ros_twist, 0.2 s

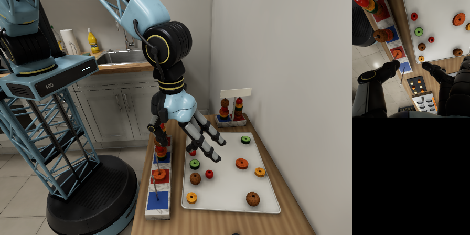R 756 -143 182, -1 0 -100, 100 -1 -1, 57, tips 0 -41 176, 30 125 157, 0 39 178, -30 120 161. Camera 922 -511 546, -33 76 -56, 93 35 -7

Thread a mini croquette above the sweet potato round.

twist: {linear: {x: 0.102, y: 0.030, z: -0.102}, angular: {x: 0.00, y: -0.03, z: -0.71}}
gripper: {position: 0.057}
thumb: {thumb_x: 0.000, thumb_y: 0.000, thumb_z: 0.000}
index: {index_x: 0.000, index_y: 0.000, index_z: 0.000}
middle: {middle_x: 0.000, middle_y: 0.000, middle_z: 0.000}
ring: {ring_x: 0.000, ring_y: 0.006, ring_z: -0.002}
